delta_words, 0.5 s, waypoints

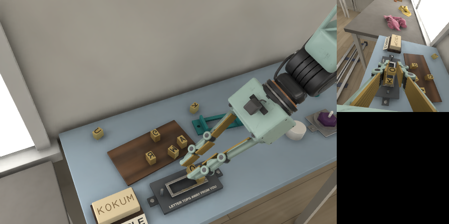R 79 622 408, -69 67 -26, -44 -10 89, 25. Camera 717, 2 73 68, 100 -3 0

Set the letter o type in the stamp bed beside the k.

R right 2 down 7 tipright 1 close 10
